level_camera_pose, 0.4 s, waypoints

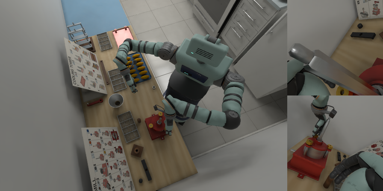R -77 866 417, 37 91 -19, 10 -24 -97, 32, tips 12 17 104, 18 62 105, 3 62 106. L 117 896 157, 0 100 0, -9 0 100, 36, tips 13 -15 105, 18 -64 105, 3 -63 105. Base. Camera 1047, -3 92 39, 100 3 0
R481716354537591481510476403032t500500500i500500500m500500500 L529724289500600500491500600036t500500500i500500500m500500500 B500500500

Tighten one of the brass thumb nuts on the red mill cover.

R481716354537591481510476403033i499500500 L529726289500600500491500600036
